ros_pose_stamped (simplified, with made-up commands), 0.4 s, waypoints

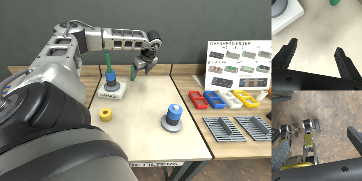R 315 -252 1110, 0 0 -100, 0 -100 0, 110. L 439 487 952, 3 39 -92, 100 -9 0, 72. Base. Head 53 38. Camera 92 69 1264, 47 63 -62, 80 -60 0
right_pose: {position: {x: 0.3150, y: -0.2518, z: 1.1100}, orientation: {x: -1.000, y: 0.001, z: -0.001, w: 0.000}}
right_gripper: {position: 0.1100}
left_pose: {position: {x: 0.4392, y: 0.4866, z: 0.9519}, orientation: {x: -0.724, y: -0.660, z: -0.145, w: 0.135}}
left_gripper: {position: 0.0718}
base: {forward: 0.0000, left: 0.0000, turn_left: 0.000}
head: {pan: 0.925, tilt: 0.664}

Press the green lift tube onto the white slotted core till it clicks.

right_pose: {position: {x: 0.3152, y: -0.2518, z: 1.1099}, orientation: {x: -1.000, y: 0.001, z: 0.000, w: 0.000}}
left_pose: {position: {x: 0.4844, y: 0.6097, z: 0.9554}, orientation: {x: -0.775, y: -0.593, z: -0.175, w: 0.134}}
base: {forward: -0.0001, left: 0.0000, turn_left: 0.000}
